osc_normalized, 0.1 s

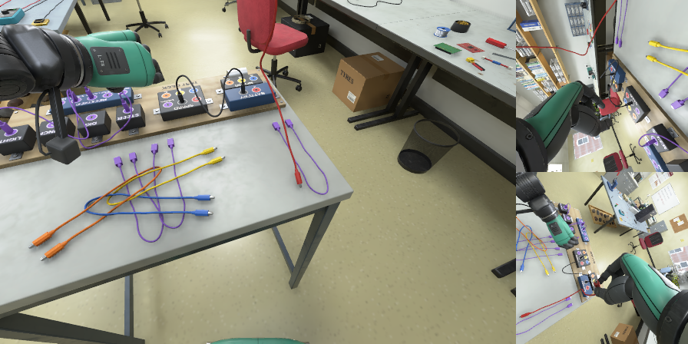R 539 -4 395, 17 -10 -98, 52 86 0, 0, tips 14 36 125, 16 57 126, 7 45 63, -10 43 57, -22 42 52. L 564 217 180, 78 29 -56, -34 94 2, 13, tips 15 -27 125, 15 -67 126, 6 -43 74, -10 -41 66, -22 -39 60. Base. Head 0 40. Camera 162 0 400, 64 0 -77, 0 -100 0

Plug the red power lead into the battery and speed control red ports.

[-0.001, -0.002, 0.059, 0.007, 0.006, -0.062, 1.00, 0.000, 0.000, 0.000, 0.000, 0.000, 0.000, 0.000, 0.000, 0.000, 0.000, 0.000, 0.000, 0.000, 0.000, 0.000, 0.000, 0.000, 0.000, 0.000, 0.000, 0.000, 0.73, 0.000, 0.000, 0.000, 0.000, 0.000, 0.000, 0.000, 0.000, 0.000, 0.000, 0.000, 0.000, 0.000, 0.000, 0.000, 0.000, 0.000, 0.000, 0.000, 0.000]
